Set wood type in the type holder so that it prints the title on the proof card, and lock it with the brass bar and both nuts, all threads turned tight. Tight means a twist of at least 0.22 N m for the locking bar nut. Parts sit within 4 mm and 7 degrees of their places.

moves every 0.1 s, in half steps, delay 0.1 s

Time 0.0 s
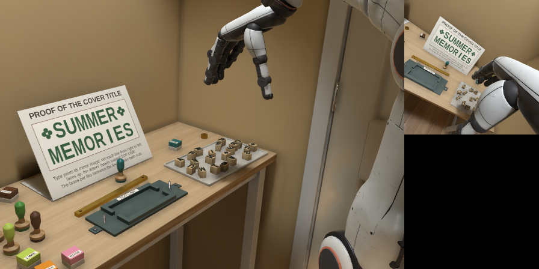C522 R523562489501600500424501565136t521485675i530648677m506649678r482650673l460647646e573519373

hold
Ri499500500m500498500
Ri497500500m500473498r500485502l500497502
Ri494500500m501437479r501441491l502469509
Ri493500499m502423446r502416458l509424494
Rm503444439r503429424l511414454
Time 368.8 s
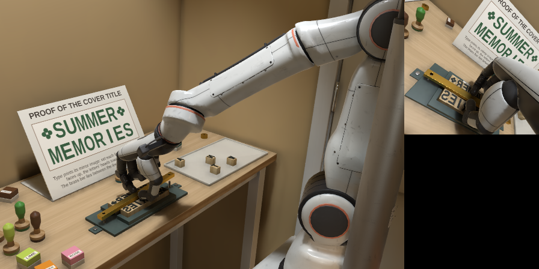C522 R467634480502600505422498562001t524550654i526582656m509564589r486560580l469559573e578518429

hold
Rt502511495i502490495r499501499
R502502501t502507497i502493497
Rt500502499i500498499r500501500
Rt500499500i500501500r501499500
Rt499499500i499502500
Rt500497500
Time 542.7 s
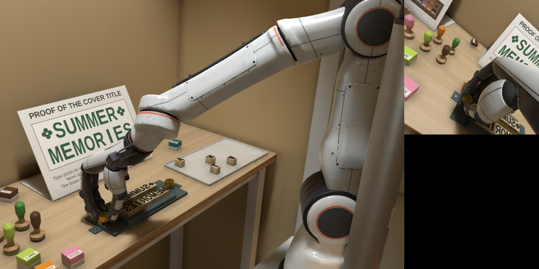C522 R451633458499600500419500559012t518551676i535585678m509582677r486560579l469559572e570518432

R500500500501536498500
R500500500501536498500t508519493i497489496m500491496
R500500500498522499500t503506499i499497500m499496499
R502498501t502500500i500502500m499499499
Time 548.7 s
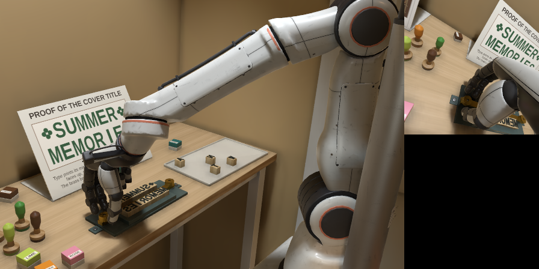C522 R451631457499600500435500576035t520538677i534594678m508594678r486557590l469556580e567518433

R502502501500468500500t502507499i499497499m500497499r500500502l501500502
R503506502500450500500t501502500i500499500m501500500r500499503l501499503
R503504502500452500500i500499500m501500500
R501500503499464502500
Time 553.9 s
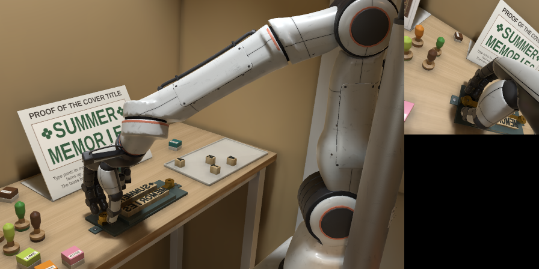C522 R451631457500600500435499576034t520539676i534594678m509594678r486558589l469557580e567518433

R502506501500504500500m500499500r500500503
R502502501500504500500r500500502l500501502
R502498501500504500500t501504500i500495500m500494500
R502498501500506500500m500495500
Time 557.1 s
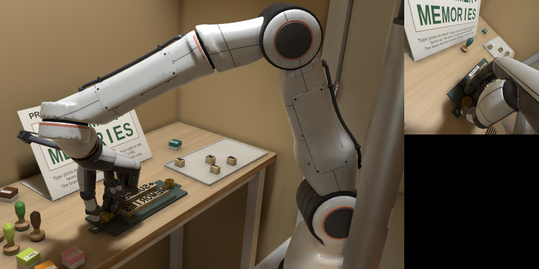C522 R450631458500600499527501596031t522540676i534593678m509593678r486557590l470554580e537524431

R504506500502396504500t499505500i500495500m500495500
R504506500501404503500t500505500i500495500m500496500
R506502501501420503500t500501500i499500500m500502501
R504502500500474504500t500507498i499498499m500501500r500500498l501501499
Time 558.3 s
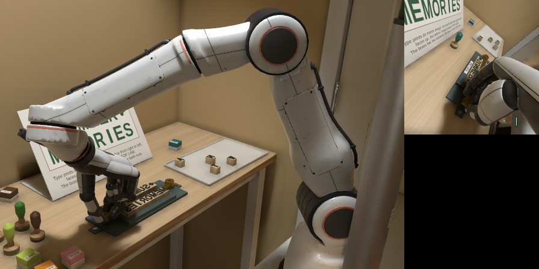C522 R449632458499600501572500570015t517549676i536584677m509585676r486558584l470558576e526529432

R504502505495620497500t510512497i497497499m500494499r500501496l500501497
R507504499494618499500t504511497i498502500m500493498
R504504500496618500500t499509497m499490496r500502498l500501498
R504504500496612500500i500502501
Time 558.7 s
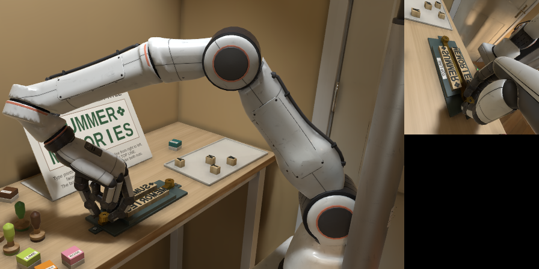C522 R450632459500600502599501487014t525550676i533582676m509587678r486559580l469559573e514537441

R503502499496598500500t498509498i500501501m499488496r499502499
R500502500495568501500t501512497i500500501m499488495r499502499
R502502501496530502500
Rt502511497i499497499m500491496
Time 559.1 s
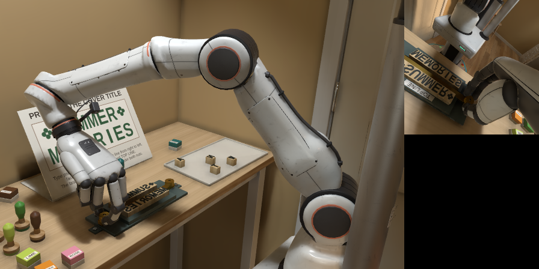C522 R450633458501600501580500440016t522549676i534585678m508586678r485561579l469559572e515538447

Rt502509498m500492497
R502500501t502508498i499498499
R502500501499482502500t501504499i500499500m500496499
R503498499499452502500t500501500i501500500m500499500
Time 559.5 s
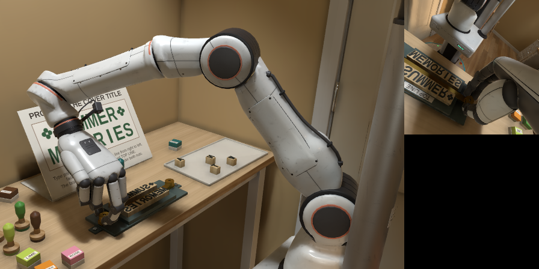C522 R450633458500600500581500442016t522548676i533585677m509586678r485561579l469559572e515538447

R503496499502426501500t499499500i500501500m500501500
R503492499502406501500t499499500i500501500m500502500
R502488497503396499500t499498500i500502500m500503500
R503488499503392499500t499498499i500501499m500503499
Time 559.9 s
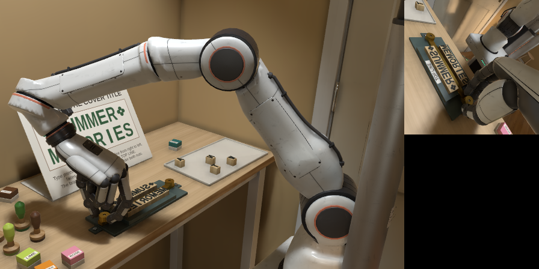C522 R450631457499600499600501507023t523545677i534591679m509588678r485561579l469559572e516536439

R501492503504390500500t499495500i500501499m500504500r500498505l501498504
R503496499504392500500l500498504
R504496498503392502500r500498510l501497508
R505496499502394501500r500499507l500499505
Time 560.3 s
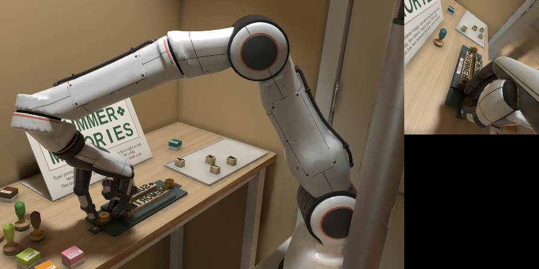C522 R450631458500600499562501578030t522541677i534592678m509592678r486558585l469557577e529527431

R505494499502392501500r500500505l501500504
R504494500503392502500r500500503l501500502
R504496500502396504500r500500503l501500502
R504496500501398503500l500500502
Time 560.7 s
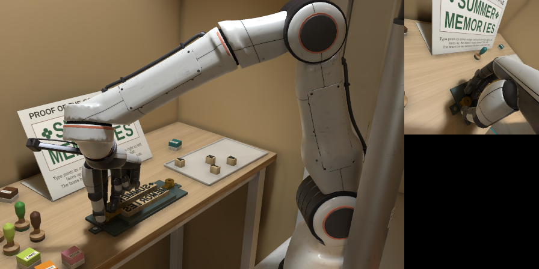C522 R450631458501600499496501600031t522540677i534592678m509592678r486558591l470556581e546521431

R504496500501406503500r500499502l500500502
R504494500501420505500
R503496502500430504500l501499501
R503496502501436503500l501499501
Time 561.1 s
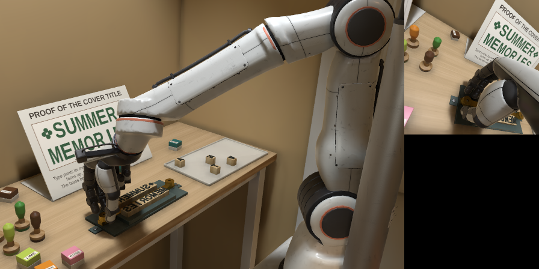C522 R451631457501600500430501571031t522540677i534592678m509592678r486557594l469556584e568518433

R502498504501452503500
R502498504500466504500
R502498504498472503500
R503500502499474502500
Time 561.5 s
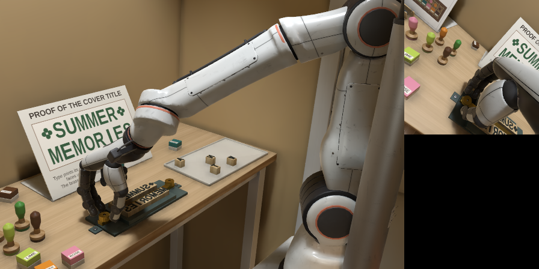C522 R451631457501600500413501549031t522540677i534592678m509592678r486557594l470555584e572518432

R502502501499474502500
R501502503499472502500
R502500504499472502500
R502500504499472502500t500506500i500495500m500495500
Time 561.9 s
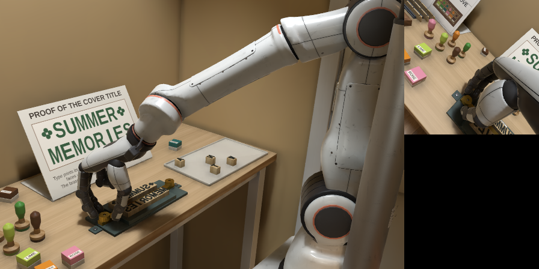C522 R451632458501600500404501527031t522540677i534592678m509592678r486557594l470555584e572518432

R501502503499474502500t500511500i500490500m500489500
R501502503500472500500t500512500i500488500m500488500
R502504501500472500500t500504498i499498499m500499498r500500499l500500499
R502504501499472502500t501513494i497494496m500498496r500500496l500501497
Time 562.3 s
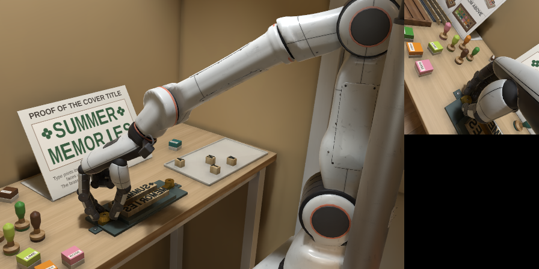C522 R451632458500600501400500509015t522548678i535587679m509583679r486557594l470555584e571518432

R502504501499476502500t502523490i497490494m500495494l501501496
Rt502523491i498488495m500492496r500500496l501501496
Rt502524491i498487496r500500496l501501496
Rt502525491i497485496m500492498r500500496
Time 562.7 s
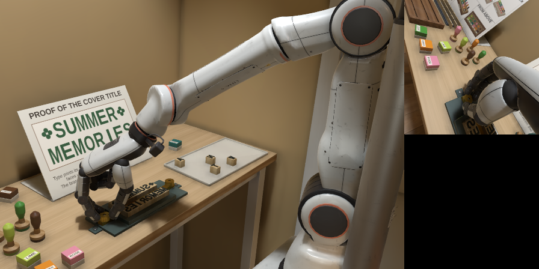C522 R451633458500600500400500495014t522551675i534588677m509583675r486557588l470557579e568518433

R500498500500502500500m500492497r500501496l501501497
R500500500500504500500r500501496l500501497
R502500501500506500500r500501496l500501497
R502500501498514499500t501526490i498485495r500501496l500501497
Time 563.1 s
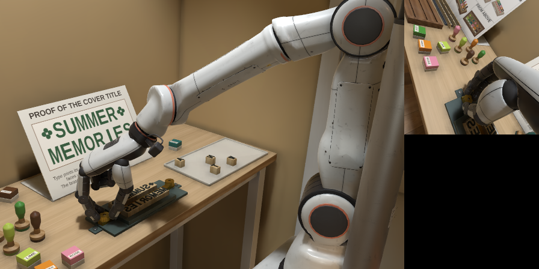C522 R451633458500600500400500498013t522550675i533588678m509582676r486558584l470558575e569518433

R502500501498524499500l500501497
R502500501500526500500t502522492i498486495m499493497r500502497
R500500500501526498500t503525491i497485495m499491497r499502498
R500500500501526498500
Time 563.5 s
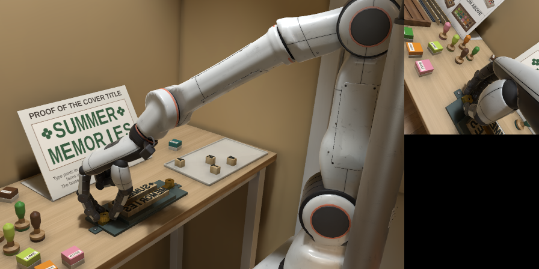C522 R451633458500600499401500517013t519551675i534587677m508583676r486560580l469559572e571518432

R502500501500526500500r499502499
R502500501500526500500t507525490m500491496
R502500501501528498500t507522493i497488496m500492497
R502500501501532498500t508519494i497489496m500494497
